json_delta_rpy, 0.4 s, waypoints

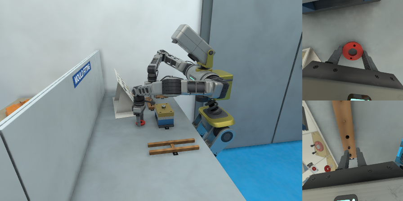R 348 -193 83, 0 0 -100, -100 -9 0, 22. L 467 69 18, 0 0 -100, 36 93 0, 60. Base. Camera 524 1054 568, -12 -92 -38, -99 14 -3

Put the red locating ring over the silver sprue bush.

{"right": {"position": {"x": -0.3, "y": -0.1, "z": 0.4}}, "left": {"position": {"x": -23.4, "y": -2.0, "z": 72.7}, "rotation": {"roll": -0.1, "pitch": -0.2, "yaw": -22.2}, "grip": 0.45}, "base": {"forward": -0.2, "left": 0.0, "turn_left": 0.0}}
